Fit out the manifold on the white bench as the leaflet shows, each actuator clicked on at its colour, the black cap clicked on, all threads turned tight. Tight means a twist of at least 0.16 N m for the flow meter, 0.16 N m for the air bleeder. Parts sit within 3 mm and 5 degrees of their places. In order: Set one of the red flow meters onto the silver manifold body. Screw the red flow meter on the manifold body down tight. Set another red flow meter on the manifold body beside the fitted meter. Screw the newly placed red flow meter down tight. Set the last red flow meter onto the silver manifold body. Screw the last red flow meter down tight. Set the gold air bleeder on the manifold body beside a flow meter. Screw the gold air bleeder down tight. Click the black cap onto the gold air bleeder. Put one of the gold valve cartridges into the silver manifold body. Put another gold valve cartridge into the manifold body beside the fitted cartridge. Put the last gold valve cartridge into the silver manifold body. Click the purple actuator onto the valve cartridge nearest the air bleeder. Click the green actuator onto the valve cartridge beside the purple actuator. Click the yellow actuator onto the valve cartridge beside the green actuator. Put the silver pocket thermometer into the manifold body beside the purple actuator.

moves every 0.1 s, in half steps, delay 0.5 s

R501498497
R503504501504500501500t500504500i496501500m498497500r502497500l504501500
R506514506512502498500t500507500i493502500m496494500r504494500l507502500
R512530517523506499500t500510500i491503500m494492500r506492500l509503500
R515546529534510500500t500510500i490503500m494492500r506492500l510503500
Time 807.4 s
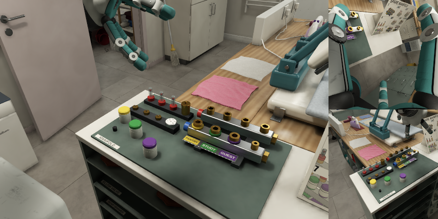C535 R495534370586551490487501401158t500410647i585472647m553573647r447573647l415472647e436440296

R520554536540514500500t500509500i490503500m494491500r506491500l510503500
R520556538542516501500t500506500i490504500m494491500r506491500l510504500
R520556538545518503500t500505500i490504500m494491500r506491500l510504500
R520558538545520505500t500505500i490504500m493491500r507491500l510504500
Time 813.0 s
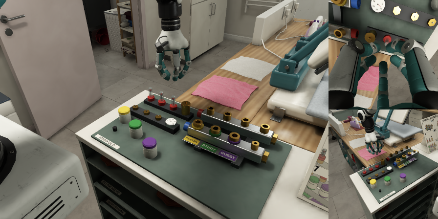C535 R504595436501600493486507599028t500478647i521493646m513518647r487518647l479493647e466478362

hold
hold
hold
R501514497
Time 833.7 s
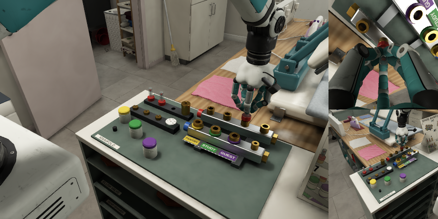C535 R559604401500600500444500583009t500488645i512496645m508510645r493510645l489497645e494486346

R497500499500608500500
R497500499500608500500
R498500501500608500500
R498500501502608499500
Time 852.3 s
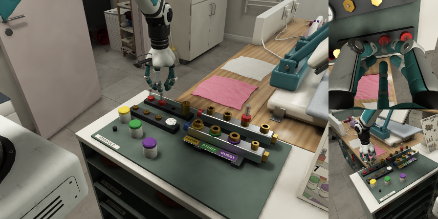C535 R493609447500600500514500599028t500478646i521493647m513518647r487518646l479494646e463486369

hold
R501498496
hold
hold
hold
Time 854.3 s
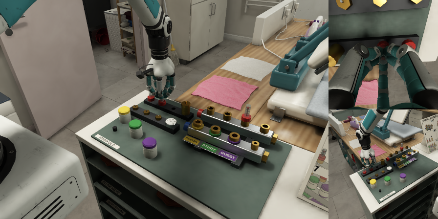C535 R493617447500600500510500599009t500487645i512496646m507510646r492510646l488496645e464492371

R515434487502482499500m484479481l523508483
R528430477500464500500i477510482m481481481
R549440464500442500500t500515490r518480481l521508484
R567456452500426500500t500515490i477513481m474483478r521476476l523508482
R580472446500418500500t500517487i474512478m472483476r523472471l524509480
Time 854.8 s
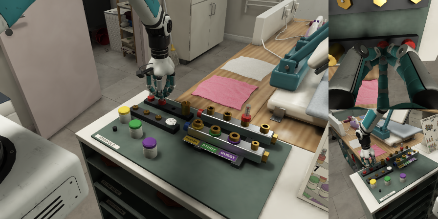C535 R493614447500600500510500600009t500488645i511495646m509509646r491510646l488496645e463489370

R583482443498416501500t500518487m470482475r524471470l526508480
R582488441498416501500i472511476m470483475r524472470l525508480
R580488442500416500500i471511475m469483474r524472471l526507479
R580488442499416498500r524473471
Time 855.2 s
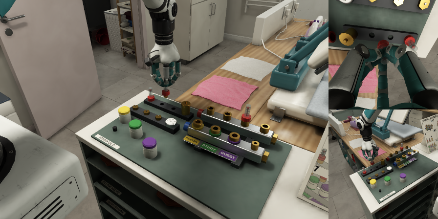C535 R501602441500600501477500597009t500491643i509495644m513504645r491512647l490497644e467480363

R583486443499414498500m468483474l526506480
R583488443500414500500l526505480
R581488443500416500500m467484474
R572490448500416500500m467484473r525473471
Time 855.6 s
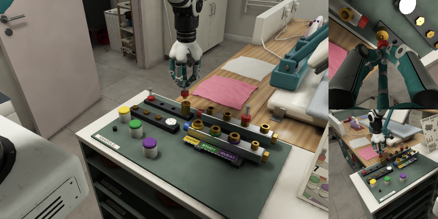C535 R518598430499600500425499567009t500492643i509495644m513505645r491511647l490497644e475478357

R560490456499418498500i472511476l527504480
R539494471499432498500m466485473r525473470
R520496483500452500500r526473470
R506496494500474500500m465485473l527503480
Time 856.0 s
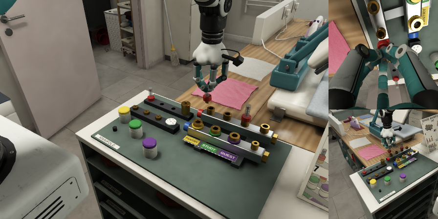C535 R536596418499600500401499510009t500492643i509495644m512505645r491512647l490497644e482477351

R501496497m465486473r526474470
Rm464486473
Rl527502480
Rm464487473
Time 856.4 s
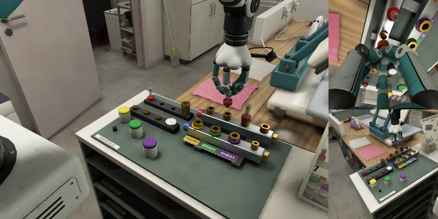C535 R547595410500600500409500458008t500491643i509495644m512505645r491512647l490496644e486478348

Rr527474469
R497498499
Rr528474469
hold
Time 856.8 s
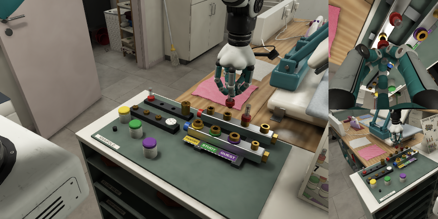C535 R547595410500600500413500451008t500491643i509495644m512505645r491512647l490496644e486478348

Rl526502481
Rr528474468l526501481
hold
R497510499r529475468
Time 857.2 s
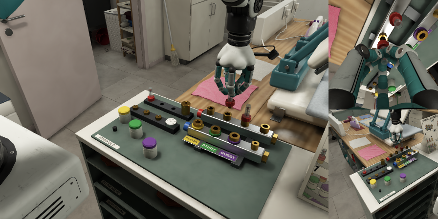C535 R547595410500600500413500451008t500491643i509495644m512506645r490511647l490496644e486478348

R497530499
R497540499l526501482
R497532499
R497522499r530475467
R499516498
R497516497l525501482
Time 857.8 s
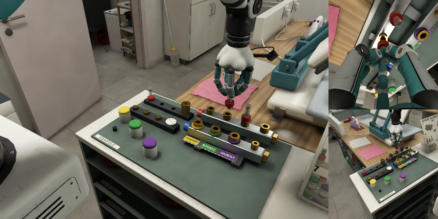C535 R547598410500600500413500451008t500491643i509495644m512506645r491511647l490496644e487480349

R497516497500500500500
Rm476478475r521473474l527511477
hold
Rr521473473
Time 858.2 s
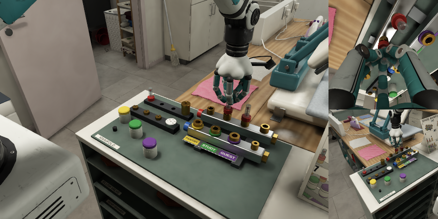C535 R547602410500600500413500451008t500491643i509495644m512505645r491511646l490496644e488482350

R494508494l527509477
R494498494
R494492494i471512475m474479474
R494490494t500519486
R494488494
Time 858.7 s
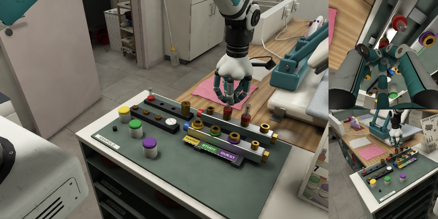C535 R548602411500600500413501451009t500491644i509494644m513504645r491511646l490496644e488483350

Rm474480475r522474474l527509477
R494488495
Rt500516489i474511479m475482478r520476477l525506481
Rt500512492i480509484m478487484r517480482l519504486
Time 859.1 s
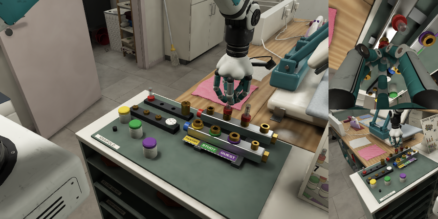C535 R548602410500600500413500451009t500491644i509494645m513504645r491510646l490496644e488482350

Ri480509485
hold
R499498498
R501498497
